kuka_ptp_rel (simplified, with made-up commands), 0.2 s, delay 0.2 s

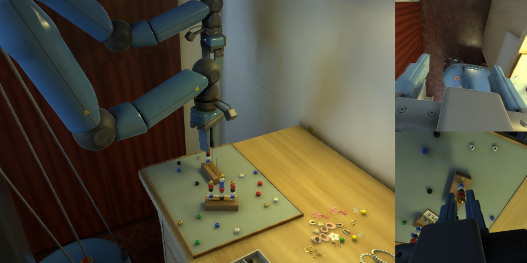R joints -14 12 94 0 -106 -108, 493 -109 100, 0 0 -100, 85 53 0, 17. L joints -1 38 70 0 -108 1, 645 204 197, 0 0 -100, 0 -100 0, 94. Torso joints 704. Base. Camera 141 -957 695, 30 80 -51, 93 -37 -3

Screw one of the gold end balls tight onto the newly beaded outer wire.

R: PTP_REL {A1 -0.04, A2 0.07, A3 -0.06, A4 -0.02, A5 -0.05, A6 -7.22}
